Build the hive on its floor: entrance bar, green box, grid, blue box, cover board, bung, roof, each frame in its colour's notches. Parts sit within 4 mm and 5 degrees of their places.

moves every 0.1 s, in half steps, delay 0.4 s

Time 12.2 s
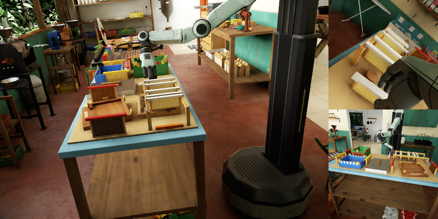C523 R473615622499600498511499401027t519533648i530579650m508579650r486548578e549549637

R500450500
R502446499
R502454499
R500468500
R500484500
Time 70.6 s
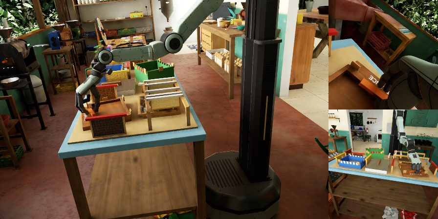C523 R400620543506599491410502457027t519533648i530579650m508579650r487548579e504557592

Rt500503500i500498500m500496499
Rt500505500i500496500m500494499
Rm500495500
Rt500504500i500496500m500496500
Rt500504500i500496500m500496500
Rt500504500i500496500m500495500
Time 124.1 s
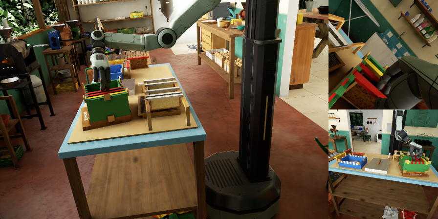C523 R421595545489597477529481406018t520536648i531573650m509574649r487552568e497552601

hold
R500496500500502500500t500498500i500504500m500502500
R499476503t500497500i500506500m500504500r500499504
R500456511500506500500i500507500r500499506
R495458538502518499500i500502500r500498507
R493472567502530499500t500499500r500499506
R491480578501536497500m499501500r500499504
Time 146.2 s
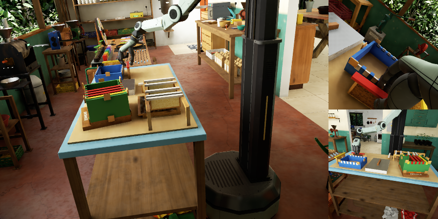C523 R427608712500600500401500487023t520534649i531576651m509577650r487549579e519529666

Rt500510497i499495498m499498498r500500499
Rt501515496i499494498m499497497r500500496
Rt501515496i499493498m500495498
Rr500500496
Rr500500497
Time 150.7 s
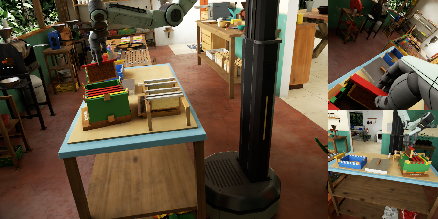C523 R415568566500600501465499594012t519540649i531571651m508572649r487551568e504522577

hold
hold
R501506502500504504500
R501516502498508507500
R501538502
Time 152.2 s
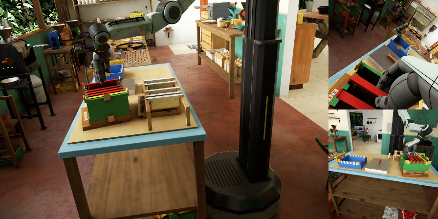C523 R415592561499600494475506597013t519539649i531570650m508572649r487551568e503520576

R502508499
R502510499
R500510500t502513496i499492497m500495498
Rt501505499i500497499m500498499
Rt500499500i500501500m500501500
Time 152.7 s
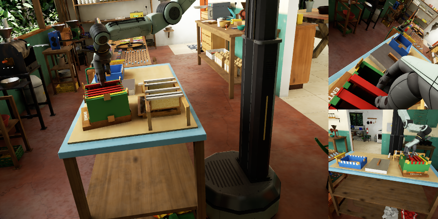C523 R415593561499600492475507597012t519539649i531570650m508572649r487551568e503521577

hold
Rt500499500i499501500m500501500
Ri500501500
Rt500497500i500503500m500503500
Rt500496500i500504500
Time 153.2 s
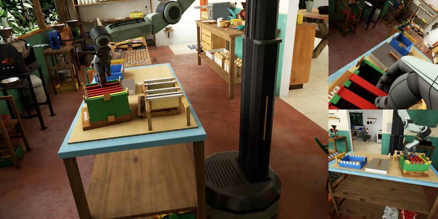C523 R415595561499600492475507596015t519538649i531571650m508573650r487551568e503521577

Rm500502500
Rt500495500i500501500
hold
Rt500495500
hold
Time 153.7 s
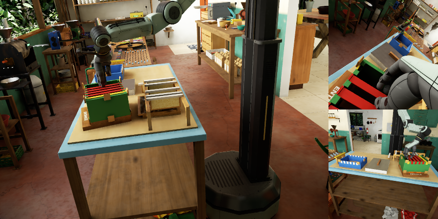C523 R415595561499600492475507597019t519537649i531575651m508576650r487551568e503521577

Rt500495501
Rt500495501
R501496497
R501478497t500494502
R501454497
R500432500t500500501i500501500r500499502
R501422502t500504499r500498506
R501434502t500505499r500497508
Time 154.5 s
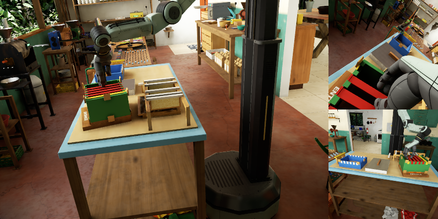C523 R415594561499600492475507597022t519535648i531576651m508576650r487551568e503521577

R498454501t500504499r500498508
R498476501i500500499r500499506
hold
hold
Rr500500501
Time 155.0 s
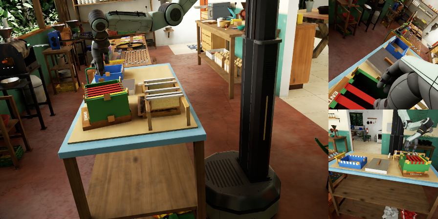C523 R416578561498600492475507596024t519533649i531577651m508576650r487549573e504523577

hold
B500500497
B499500492
Rm500501500 B498500486
B497500481
B497500476
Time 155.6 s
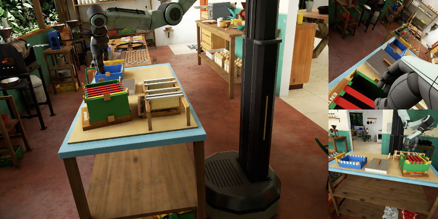C523 R415575561499600492475507596022t519535649i531577650m508576650r487548579e504522577

B496500471
R499500503 B495500466
B495500461
B495500457
B494500453
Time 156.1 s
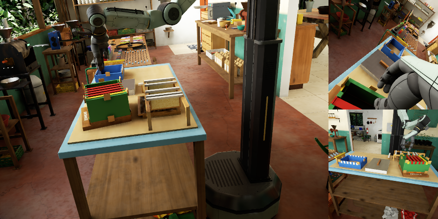C523 R414575572498600492480507598022t519535649i531577650m508577650r487548580e503522583

B493500449
B492500445
R501498502 B492500442
B492500439
R501500502 B492501436
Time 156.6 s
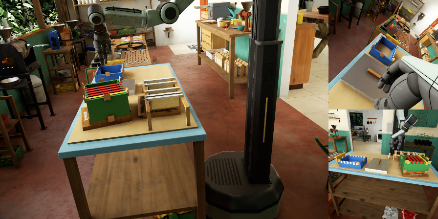C523 R412575597497600493494507600022t519535649i531577650m508577650r487548580e502522597

B491501434
B491501433
B491501432
B491501431
B490501431
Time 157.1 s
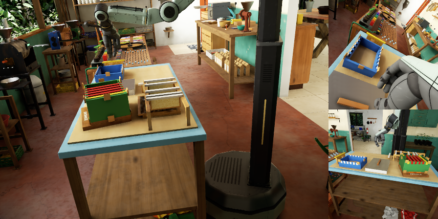C523 R416574638496600493516507599022t519535649i531577650m508577650r487548580e504522619

B490501431
B491501432
B491501432
B491501433
B492501435
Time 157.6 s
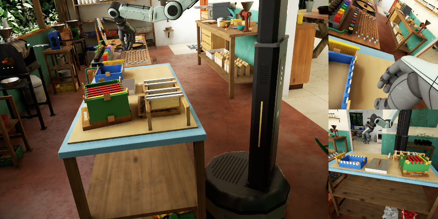C523 R435575688494600495543507590022t519535649i531577650m508577650r487548580e513522643

B492501437
B492501440
B492501443
B493501447
B494501451
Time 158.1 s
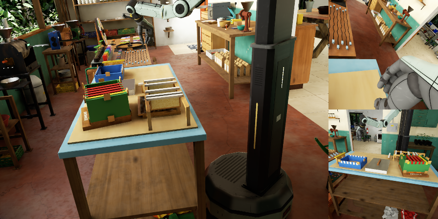C523 R464575727493600496565507576022t519535649i531577650m508577650r487548580e527522664

B494501454
R497500499 B494501457
B495501462
B496501468
B497501473
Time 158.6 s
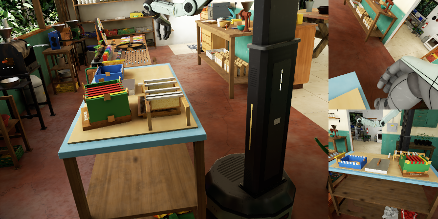C523 R494575753492600498579507560023t519535649i531577650m508577650r487548580e543522677

B497501477
B498501482
R497500499 B499501488
B499500493
B502500496
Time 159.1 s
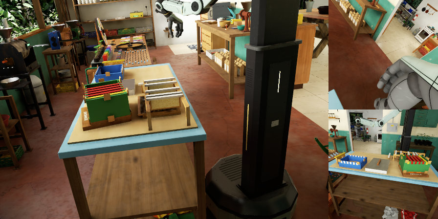C523 R516574766492600499587507549023t519535649i531577650m508577650r487548580e554522684

B510500495
B521500489
B531500480
R502506510 B541499473
B548499469
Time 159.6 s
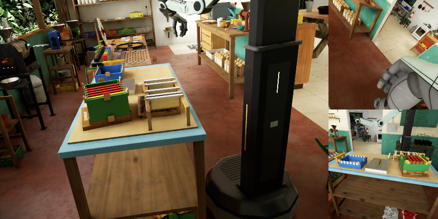C523 R523574769492600500589507545023t519535649i531577650m508577650r487548580e557522686

B554498467
B556498466
B557498467
B555498469
B551498470
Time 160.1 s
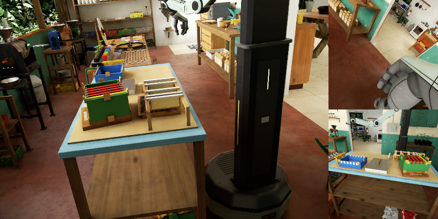C523 R527575792492600500591507540022t519535649i531577650m508577650r487548580e557522707

B544498475
B535498480
B525498487
R497496493 B514499494
hold
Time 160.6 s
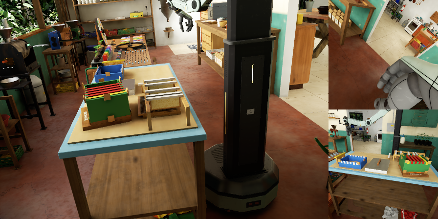C523 R540575827492600501595507530023t519535649i531577650m508577650r487548580e561522742

B500499505
R500496496 B500499510
B501499515
B502499520
B502499524
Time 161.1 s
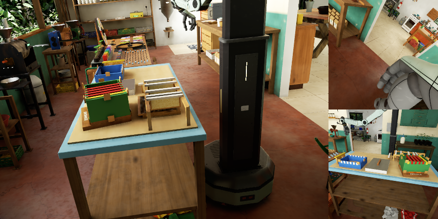C523 R548575845492600501597508525022t519535649i531577650m508577650r487548580e564522756

R497500499 B502499528
B503499532
B503499536
B503499541
R498502501500498500500 B504499545
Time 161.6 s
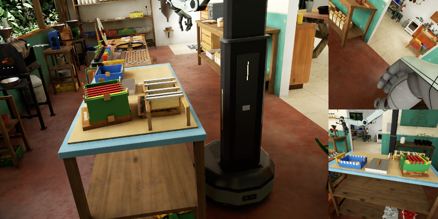C523 R538575841492600501595507531022t519535649i531577650m508577650r487548580e559522753

B505499548
B505499552
B505499555
B505499558
B505499560
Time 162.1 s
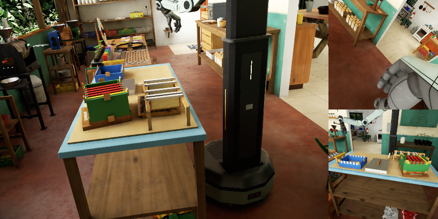C523 R512575831492600500589507544022t519535649i531577650m508577650r487548580e546522747

B506499563
B506499566
B506499569
B506499570
R499498498 B507499571
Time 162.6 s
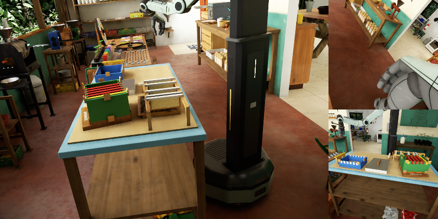C523 R478575811492600498578507562022t519535649i531577650m508577650r487548580e529522736

B507499572
B507499573
B507499574
B507499574
B507499573
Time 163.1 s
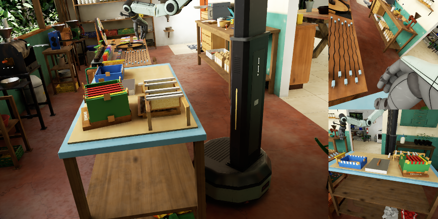C523 R448575781493600496562507578022t519535649i531577650m508577650r487548580e512522718

B507499573
B507499572
B506499570
B506499568
B507499566
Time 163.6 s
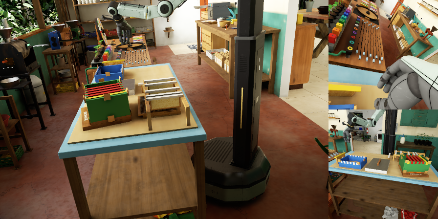C523 R419575734494600494536507593022t519535649i531577650m508577650r487548580e500522694

B507499563
B506499562
B506499558
B506499554
B506499551
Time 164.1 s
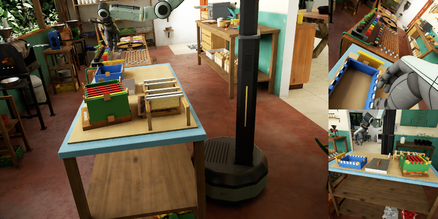C523 R407575688496600493512507599022t519535649i531577650m508577650r487548580e495522670

R501500502 B505499547
B505498542
B504498538
B504498534
B503498529
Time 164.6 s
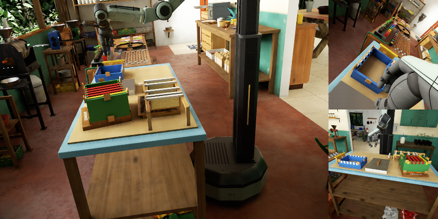C523 R405575649497600493491507599022t519535649i531577650m508577650r487548580e495522650

R499500503 B503498524
B503498519
B502498514
R499500503 B501498510
hold
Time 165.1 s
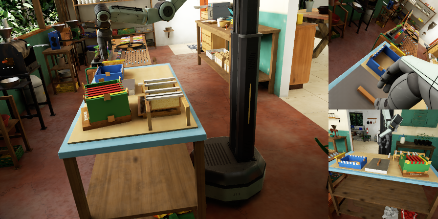C523 R408575625498600492478507597022t519535649i531577650m508577650r487548580e498522637

R501498502
hold
hold
hold
hold
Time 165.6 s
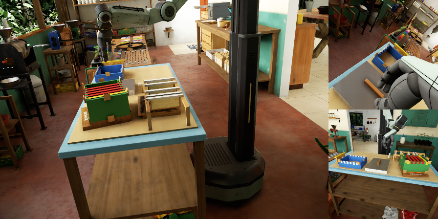C523 R411575614499600492472507596022t519535649i531577650m508577650r487548580e499522632

hold
R494492524t500498500i500503500m500502500 B500500500
R485486552501502497500m500503500
R480480578501504497500t500498500
R477474592503504497500
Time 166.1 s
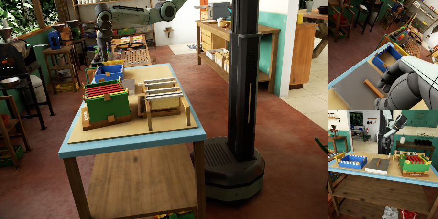C523 R410575615499600492473507596022t519535649i531577650m508577650r487548580e499522632

R476472601503504497500
R478472600503504497500
R480474599503504497500
R480474599503504497500
R480474601503504497500
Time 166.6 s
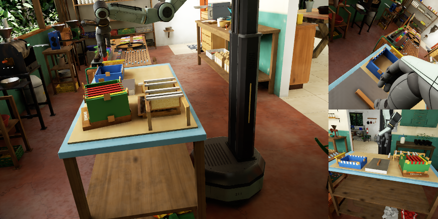C523 R407571628500600493474507596027t519533649i531579650m508580650r487548580e496523639

R481474603504504499500
R483472603504504499500
R486472599503504497500
R487474601503504497500
R487474603503504497500
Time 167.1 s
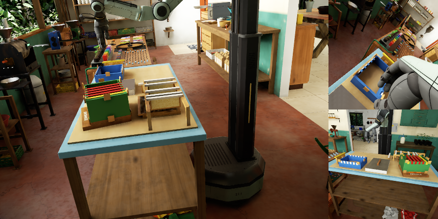C523 R401563658504600495479505598028t519533649i531580650m508580650r487548580e491522652

R489474602503504497500
R489474602
R491472602504504499500
R494472603503504497500
R493472601503504497500
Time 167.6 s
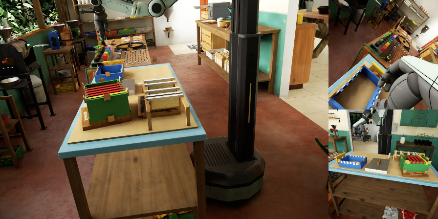C523 R397556687506600497482504598028t519533649i531580650m508580650r487548580e486518665

R495474602504504499500
R498474603504504499500
R500474603503504497500
R500474598503504497500
R499476590
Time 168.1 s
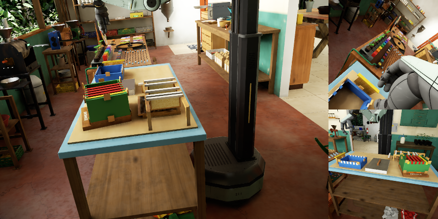C523 R394548715510600499486502599028t519533649i531580650m508580650r487548580e481510679

R500482568502502499500
R500488547502502499500
R500494522
R500496504
hold
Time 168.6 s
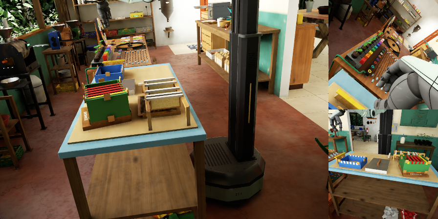C523 R394542740512599500489501599028t519533649i531580650m508580650r487548580e478497693

hold
hold
R501506502
R502514499e500514500
R502524499e500528500
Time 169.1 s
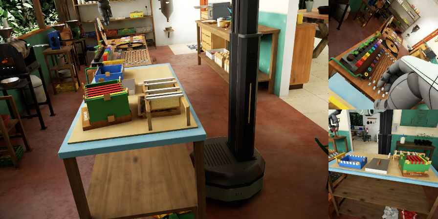C523 R394540748513599501490500600028t519533649i531580650m508580650r487548580e477493696

R499532498e500536500
R498538501e500538500
R500546500e500540500
R500546500e500538500
R500542500e500538500
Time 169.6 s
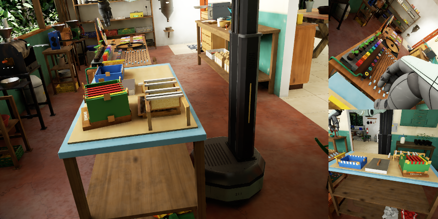C523 R395543748513599501490500600028t519533649i531580650m508580650r487548580e477496696

R500538500e500540500
R500538500e500540500
R500538500e500540500
R500538500e500540500
R500538500e500540500
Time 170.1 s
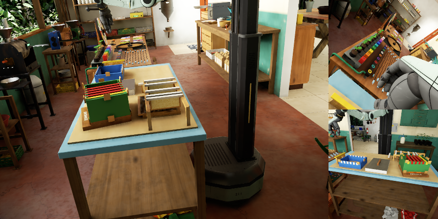C523 R394554749513599501490500600028t519533649i531580650m508580650r487548580e477507696

R500540500e500540500
R500540500e500540500
R500540500e500542500
R500542500e500544500
R502542499e500544500
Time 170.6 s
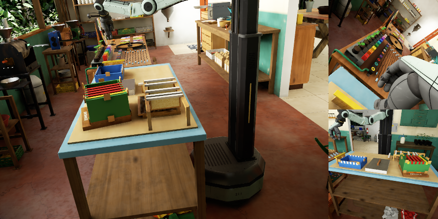C523 R394566749513599501490500600028t519533649i531580650m508580650r487548580e477518696

R502538499e500540500
R500536500e500536500
R500538500e500536500
R500538500e500536500
R500534500e500536500
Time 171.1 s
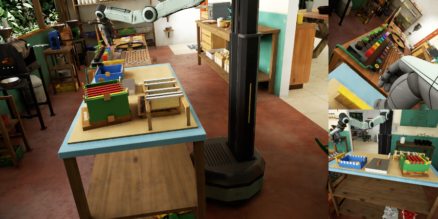C523 R394577749513599501490500600028t519533649i531580650m508580650r487548580e477530696

R500534500e500536500
R500536500e500536500
R500536500e500536500
R500536500e500538500
R500534500e500538500
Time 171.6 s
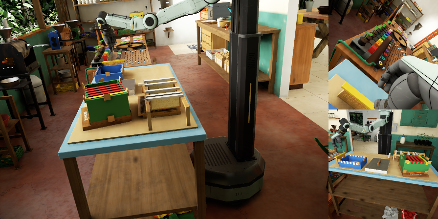C523 R394588749513599501490500600028t519533649i531580650m508580650r487548580e477540696

R500528500e498536501
R500518500e498526501
hold
hold
hold
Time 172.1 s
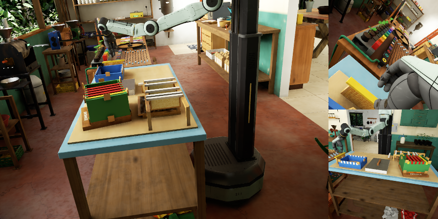C523 R394598749513599501490500600028t519533649i531580650m508580650r487548580e477550696

hold
hold
R500520500
R502536499500502500500
R502540499
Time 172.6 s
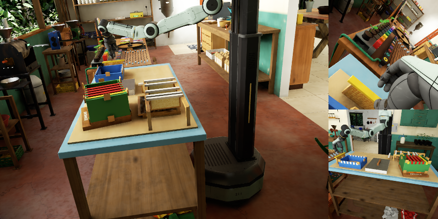C523 R394600749513599501490500600028t519533649i531580650m508580650r487548580e477553696

R498532501
R500520500
hold
hold
Rt500503500i500499500m500498500
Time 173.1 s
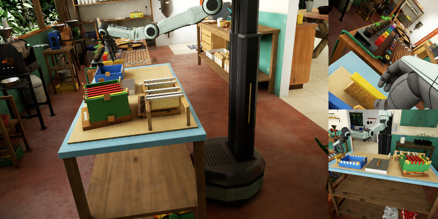C523 R394606749513599501491500600028t519533649i531580650m508580650r487548580e477554696

Rt500506500i500496500m500495500
hold
Rt500505500i500496500m500495500
Rt500504500i500496500m500495500
Rt500504500i500496500m500495500
